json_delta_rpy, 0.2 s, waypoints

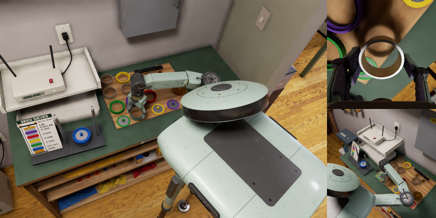R 572 -13 869, 1 0 -100, -94 -34 0, 76. Base. Camera -50 462 1975, 40 -44 -80, -64 -76 11

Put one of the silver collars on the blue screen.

{"arm": {"position": {"x": -18.3, "y": 44.9, "z": 12.2}, "rotation": {"roll": 0.2, "pitch": 0.2, "yaw": 0.0}, "grip": 0.58}, "base": {"forward": -0.1, "left": 0.1, "turn_left": 0.0}}
